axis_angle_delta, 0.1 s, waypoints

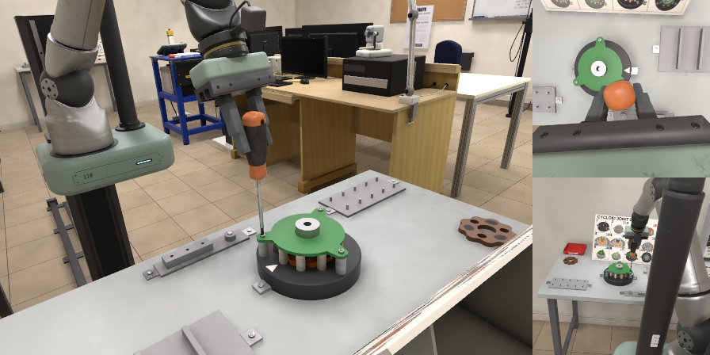R 632 151 228, 36 4 -93, 11 -99 0, 33. Base. Camera 1055 -118 389, -76 51 -40, 58 81 -6

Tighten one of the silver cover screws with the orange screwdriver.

position: 0.0 -0.2 -0.3; rotation: 0.00 0.03 -1.00 4.0; gripper: 0.1
base: 0.0 0.0 0.0
